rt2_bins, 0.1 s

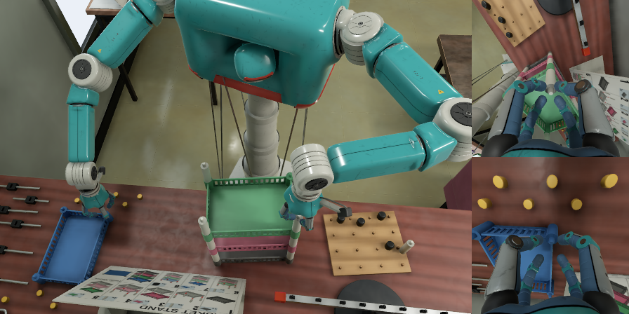R 554 -343 79, 11 -4 -99, 45 89 2, 35, tips 0 -24 123, 24 0 123, 0 25 123, -25 0 123. L 438 280 374, 0 0 -100, 76 64 0, 21, tips 0 17 121, 17 0 121, 0 -17 122, -18 0 121. Base. Camera 788 326 1168, -46 -27 -85, -42 91 -6

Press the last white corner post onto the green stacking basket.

0 128 128 128 128 128 128 184 128 128 128 128 128 128 128 128 128 128 128 128 122 138 131 128 128 126 203 128 129 128 129 128 128 128 127 128 126 128 128 128 128 128
